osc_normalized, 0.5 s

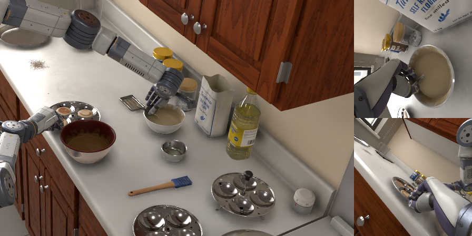R 282 306 28, 37 53 -77, 44 62 64, 0, tips 15 37 125, 20 51 126, 4 51 124, -13 49 122, -28 49 109. L 627 369 62, -43 14 -89, -43 -90 7, 19, tips 15 -29 125, 21 -64 126, 4 -64 125, -12 -64 121, -28 -66 109. Base. Camera 393 -1184 1073, 17 82 -55, 98 -12 12

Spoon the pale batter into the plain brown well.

[0.000, 0.000, 0.000, 0.000, 0.000, 0.000, 0.99, 0.000, 0.000, 0.000, 0.000, 0.000, 0.000, 0.000, 0.000, 0.000, 0.000, 0.000, 0.000, 0.000, 0.000, 0.000, 0.013, -0.009, 0.055, 0.000, 0.000, 0.000, 0.58, 0.000, 0.000, 0.000, 0.000, 0.000, 0.000, 0.004, 0.015, 0.003, 0.000, -0.007, 0.000, 0.000, 0.000, 0.000, 0.000, 0.000, 0.000]
